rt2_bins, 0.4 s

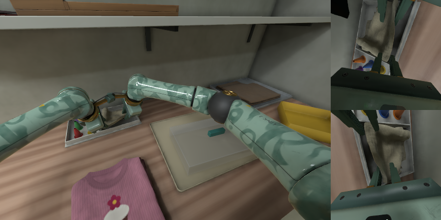R 735 -89 43, 46 27 -84, 87 6 50, 22. L 708 9 48, 50 -21 -84, -86 -8 -50, 22. Base. Head -26 35. Camera 215 -39 418, 73 -36 -58, -45 -90 0

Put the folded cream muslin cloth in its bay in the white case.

0 111 121 161 127 137 123 204 119 131 159 128 137 123 205 128 128 128 128 128
